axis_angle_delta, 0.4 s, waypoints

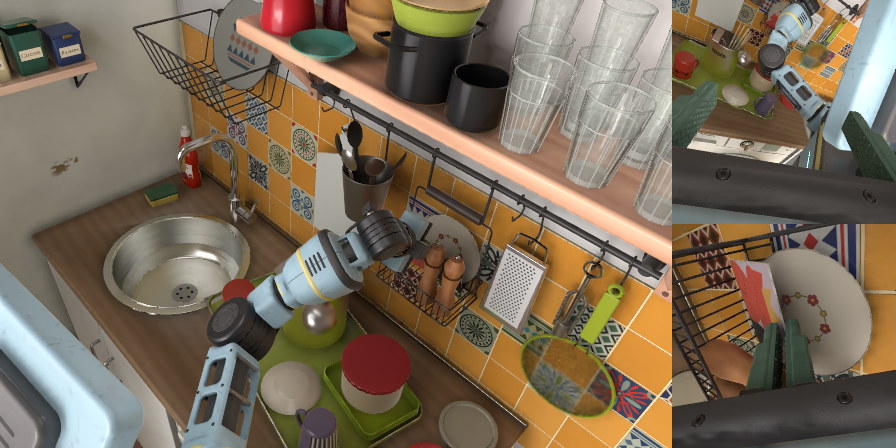R 416 -766 390, 38 -68 -63, 31 -55 77, 5. L 284 114 578, 13 -96 -24, -93 -20 32, 110. Camera -282 -286 1148, 70 -28 -66, -32 -95 7

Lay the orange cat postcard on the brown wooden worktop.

right position: -0.2 0.4 6.3; rotation: -0.87 -0.49 0.05 6.5; gripper: 0.7
left position: 0.0 0.0 0.0
